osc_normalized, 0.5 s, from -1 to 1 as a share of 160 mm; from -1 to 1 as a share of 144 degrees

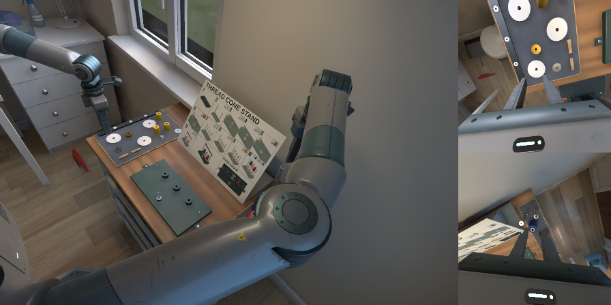R 774 -221 271, -1 1 -100, -53 -85 0, 32. L 453 437 79, 0 0 -100, -8 -100 0, 43. Base. Camera 269 -418 798, 52 46 -72, 75 -64 13

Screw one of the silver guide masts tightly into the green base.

[0.072, -0.047, -0.127, 0.000, 0.001, -0.007, 0.49, 0.000, 0.000, 0.000, 0.000, 0.000, 0.000, 0.33, 0.000, 0.000, 0.000]
